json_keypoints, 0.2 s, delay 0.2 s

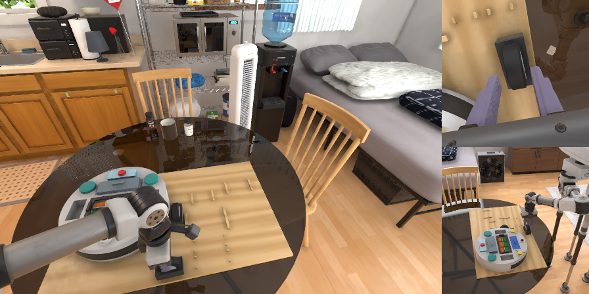R 537 9 87, 0 0 -100, -99 17 0, 37. Base. Camera 250 -32 656, 73 -30 -61, -37 -93 0
{"arm": {"points": [537.0, 9.6, 207.4, 564.6, 4.4, 87.3, 508.8, 14.0, 87.4]}, "base": [0.0, 0.0, 0.000]}

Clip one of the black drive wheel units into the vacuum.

{"arm": {"points": [536.6, 9.6, 179.2, 564.3, 4.3, 59.2, 508.5, 14.0, 59.2]}}
